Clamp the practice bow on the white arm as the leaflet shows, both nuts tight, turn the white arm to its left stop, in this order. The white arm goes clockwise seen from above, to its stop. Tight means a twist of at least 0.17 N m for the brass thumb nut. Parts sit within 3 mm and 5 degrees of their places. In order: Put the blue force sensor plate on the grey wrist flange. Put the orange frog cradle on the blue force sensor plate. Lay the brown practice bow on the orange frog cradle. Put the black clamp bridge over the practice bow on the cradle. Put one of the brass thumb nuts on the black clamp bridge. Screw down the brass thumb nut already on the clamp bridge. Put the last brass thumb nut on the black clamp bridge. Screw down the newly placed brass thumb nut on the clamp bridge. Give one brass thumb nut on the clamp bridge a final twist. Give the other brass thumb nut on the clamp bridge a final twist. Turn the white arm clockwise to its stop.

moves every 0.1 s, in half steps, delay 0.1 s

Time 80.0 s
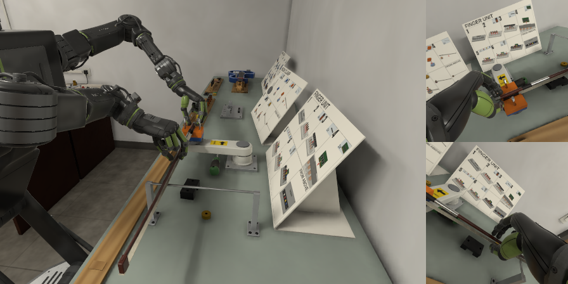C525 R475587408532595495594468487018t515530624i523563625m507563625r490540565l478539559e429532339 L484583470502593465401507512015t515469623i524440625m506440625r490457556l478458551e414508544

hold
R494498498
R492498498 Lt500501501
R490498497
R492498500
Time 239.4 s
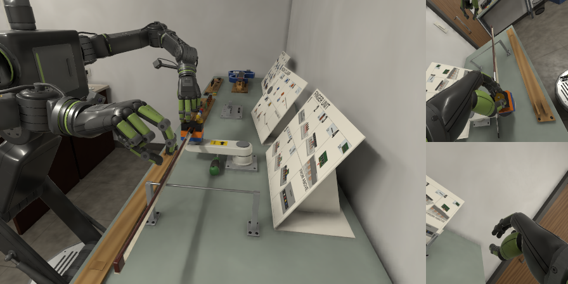C525 R478553345569570481567428482020t515529624i523564625m507565625r490540566l478539559e363526321 L476576464500600500492500600014t521466623i524437625m505438624r490457556l478458551e441516553

L498498501500496500500
Lt489475488i498512495
hold
Lt489476489
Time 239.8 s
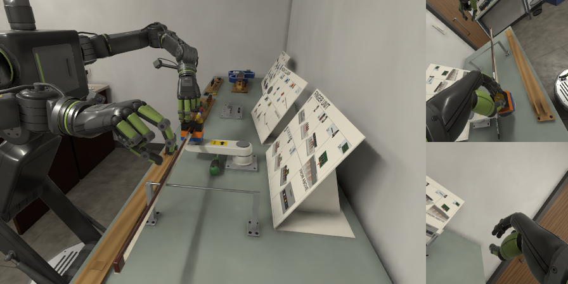C525 R478553345569570481567428482020t515529624i523564625m507565625r490540566l478539559e363526321 L475576464500600500490500600013t520466623i525439624m505437624r490457556l478458551e441516554

hold
L500498500500502500500i497510497
L500498500500506500500
L502498501500510500500
L502498501500512500500t488475489i498511496
L500498500500512500500
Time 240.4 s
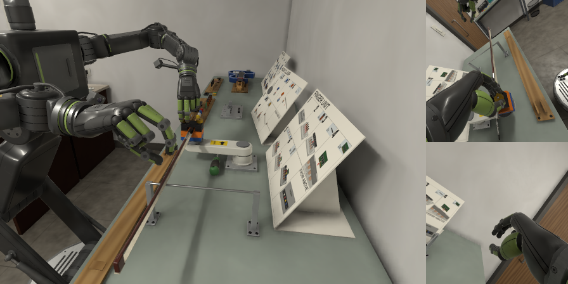C525 R478553345569570481567428482020t515529624i523564625m507565625r490540566l478539559e363526321 L475576464500600500495500600013t520466623i524438625m505437624r490457556l478458551e441517553

hold
hold
L498498501500500500500
hold
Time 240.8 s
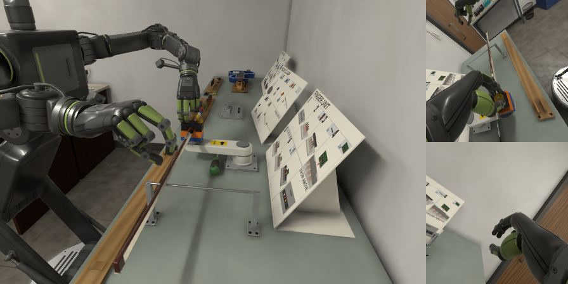C525 R478553345569570481567428482020t515529624i523564625m507565625r490540566l478539559e363526321 L475576464500600500498500600013t519466623i524439624m505437624r490457556l478458551e441517553

hold
hold
L498498501500500500500
hold
hold
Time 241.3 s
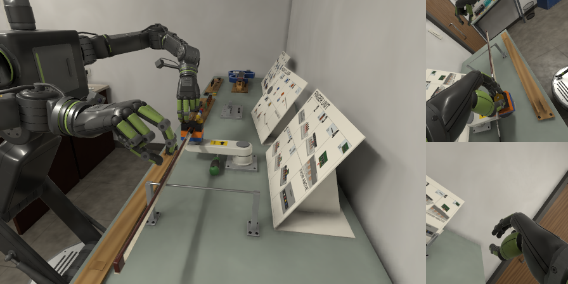C525 R478553345569570481567428482020t515529624i523564625m507565625r490540566l478539559e363526321 L475576464500600499497501600013t518466623i524439624m505437625r490457556l478458551e441517553

Lt488476489i498509497m501514494
Lt491477490i499508497
L502498501500498500500t495489496i499504499m501507498
L504496501500490500500t501500500i500499500m499500500
L504496501501484498500t500502500i500497500m499498500
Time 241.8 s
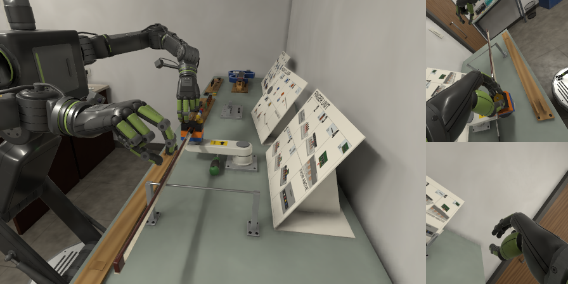C525 R478553345569570481567428482020t515529624i523564625m507565625r490540566l478539559e363526321 L475576464499600500493500600015t519467624i524439624m505436625r490457556l478458551e441517553

L502494501501482498500t499504500i500496500m499495500
L501490502500484500500m500496500
L499486504500490500500m500499500
L497488503500494500500i500501500
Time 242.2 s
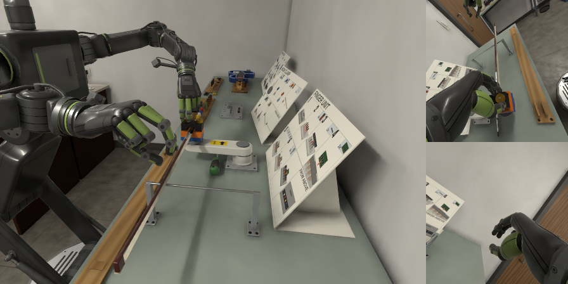C525 R478553345569570481568428482020t515529624i523564625m507565625r490540566l478539559e363526321 L476574464500600500482500598023t518471624i524435624m504432625r490457556l478458551e440514554

L498494501t499502500i500499500m501501500r500501502l500501501
L498496501t498503500i500498500m502499500r500500504l501502505
Li500497501r500501504l500502504
Lt498502501r500503504l500500504
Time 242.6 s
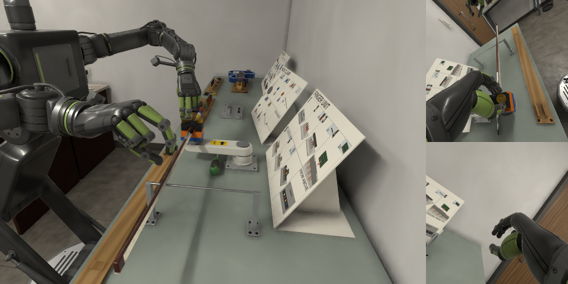C525 R478553345569570481567428482020t515529624i523564625m507565625r490540566l478539559e363526321 L476574464500600500481500598026t517473624i524433625m506432625r490457560l479460554e440514554

R495502511502498501500 L499488504498498501500r500503504l500501504
R491508524504494501500 L501472504497494503500i500499500r500501505l501501504
R483518543508490502500 L507468512493484509500
R478530562513486504500 L515476521487470517500r500500502e484496518
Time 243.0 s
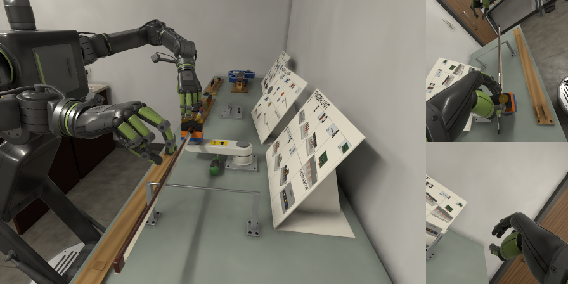C525 R477556350569571486569430482020t515529624i523564625m507565625r490540566l478539559e363527321 L476569465497600497475502597028t515475625i524432625m506432625r490460565l479461559e438513556

R473538578515484504500 L519488528482458526500r500500501l500500501
R470542589517480505500 L520496533479450529500
R469546593519478506500 L519502535477448529500
R468548595521478506500 L519504535477448529500
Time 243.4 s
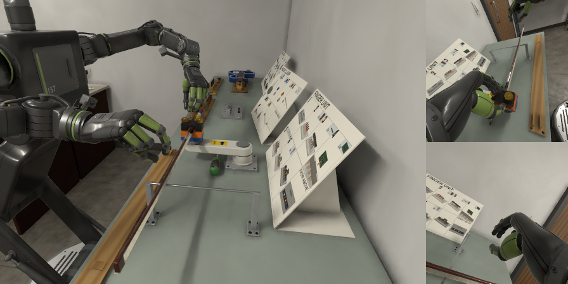C525 R471565369567574506574435483020t515529624i523564625m507565625r490540566l478539559e365528321 L480568470481596478443507582028t515475625i524432625m506432625r490460566l479461560e433515562

R467546593519478506500e534506504 L518506532477448529500
R468546591519478506500e540506505 L516508530477450529500
R471544585519480506500e545514509 L512512524474450526500
R476540576517482505500e543518508 L507518521473448521500
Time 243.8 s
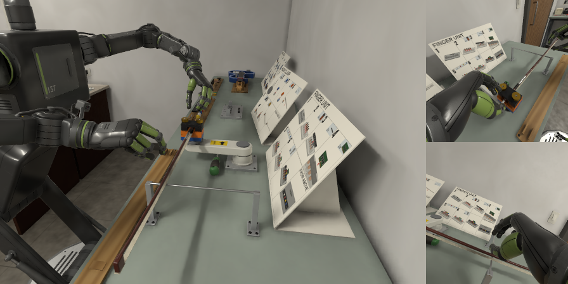C525 R464576390561574527579440486020t515529624i523564625m507565625r490540566l478539559e374530322 L484570475474584452415503552028t515475625i524432625m506432625r490460566l479461560e428518568

R480530561513486504500e539514509 L501520517472452517500
R483520543510490503500 L497522512473456513500t500501499i500499500m500499500
R489512524506494502500 L494520505478464510500t500513499i500487500m500487500e487504511
R495504509 L494512500484476506500t500525500i500476500m500478501e488516511
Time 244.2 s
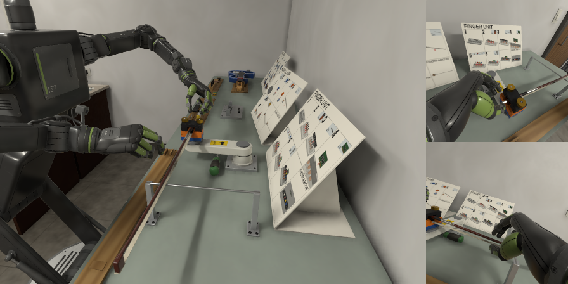C525 R461581400557573537581443488020t515529624i523564625m507565625r490540566l478539559e380533323 L485574477485570431402500522035t515478624i524428625m506428625r490460566l479461560e423519572

R498498501 L496508499489486503500t500525500i500476500m500476500
L498502499m500484500
hold
hold
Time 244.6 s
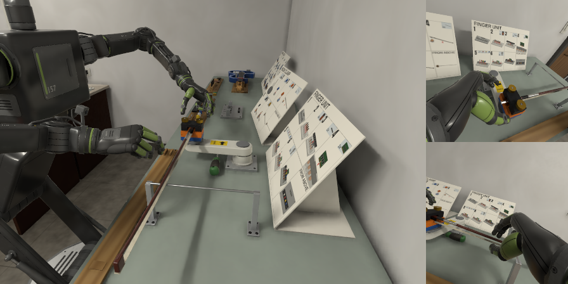C525 R461581401557573537581443488020t515529624i523564625m507565625r490540566l478539559e380533323 L485575477489567426401500515083t515502624i524404625m506404626r490460566l479461560e422521573

hold
hold
R498498499
R499500498 L496498499
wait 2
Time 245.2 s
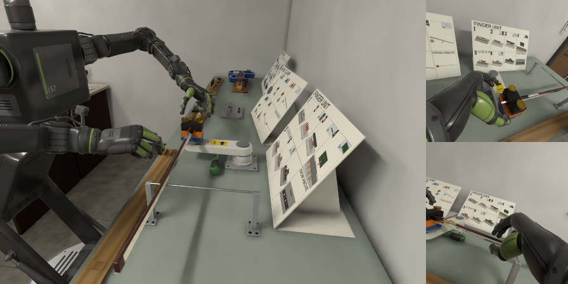C525 R461581400557573537581443488020t515529624i523564625m507565625r490540566l478539559e380533323 L485575477489567426401500515084t515503624i524404625m506404626r490460566l479461560e422521573

L498498499
R498498499 Le500510500
Le497524503
Le494532507
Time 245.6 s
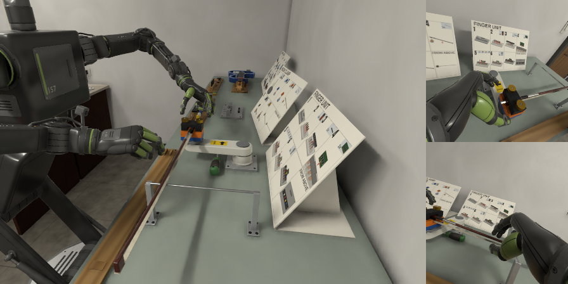C525 R461582400557573537581443488020t515529624i523564625m507565625r490540566l478539559e380534323 L485576477488567427401500515084t515503624i524404625m506404626r490460566l479461560e422523574

Le494534507
Re500500500 Le494534505
Le493536502
L498498499e496530501
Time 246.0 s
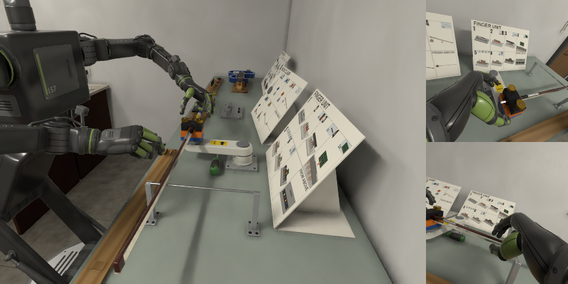C525 R461581400557573537581443488020t515529624i523564625m507565625r490540566l478539559e380533323 L485575477488567427401500515084t515503624i524404625m506404626r490460566l479461560e420531575

Le496534499
Le494536500
Le494530500
L498498499e497530497
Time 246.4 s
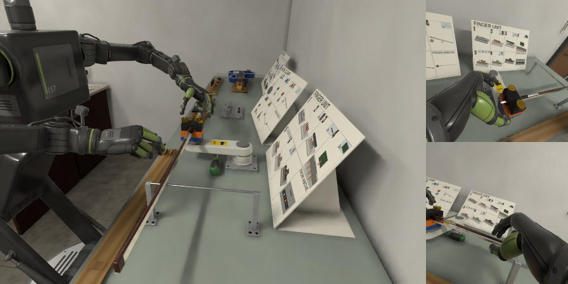C525 R461581400557573537581443488020t515529624i523564625m507565625r490540566l478539559e380533323 L485575477488567427401500516084t515503624i524404625m506404626r490460566l479461560e418537575

Le494532498
Le495534496
Le493536496
Le493538494
